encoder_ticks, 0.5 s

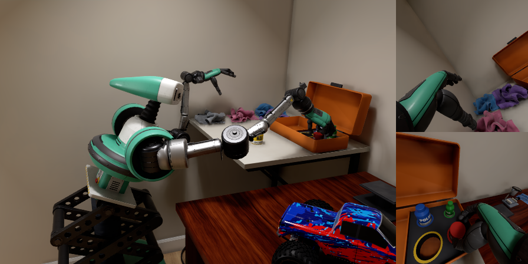R joints 125 24 -64 46 52 -78 69, 843 -235 76, 30 32 -90, 74 -68 0, 48, tips 16 15 125, 24 78 126, 6 79 125, -10 41 66, -22 39 60. L joints 83 14 6 120 16 -91 2, 648 276 204, 76 -1 -65, -65 1 -76, 96, tips 15 12 123, 21 -106 124, 4 -106 125, -13 -107 122, -28 -104 102. Torso joints 38. Base. Camera -102 -1298 498, 33 89 -31, 94 -35 1
3472,2317,1315,2568,2638,1164,2829,48,16,15,125,24,78,126,6,79,125,-10,41,66,-22,39,60,2996,2209,2121,3415,2232,1018,2068,96,15,12,123,21,-106,124,4,-106,125,-13,-107,122,-28,-104,102,38,0,0,2048

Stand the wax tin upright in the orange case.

3507,2296,1327,2525,2639,1145,2800,47,15,15,125,24,78,126,6,78,126,-10,41,66,-21,39,59,2996,2209,2121,3415,2231,1018,2068,96,15,12,123,21,-106,124,4,-106,125,-13,-107,122,-28,-104,102,38,0,0,2048
